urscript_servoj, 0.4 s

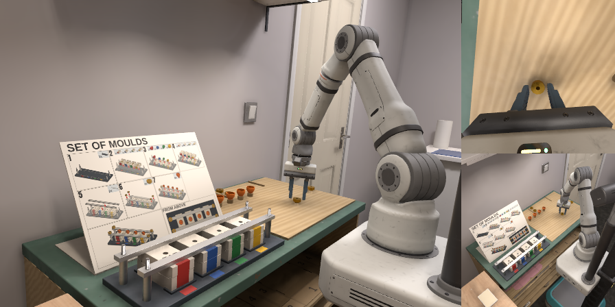R joints 31 33 115 0 32 -147, 472 -247 915, 0 0 -100, 90 44 1, 37. Torso joints 545. Base. Camera -123 848 1286, 64 -75 -18, -75 -66 6
servoj([0.5415, 0.5746, 2.0010, 0.0071, 0.5625, -2.5735])
rq_move(168)
set_torso([0.545])
set_base([0.000, 0.000, 0.0000])

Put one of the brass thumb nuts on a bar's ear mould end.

servoj([0.5413, 0.6013, 2.0027, 0.0076, 0.5342, -2.5739])
set_base([0.000, 0.000, -0.0001])
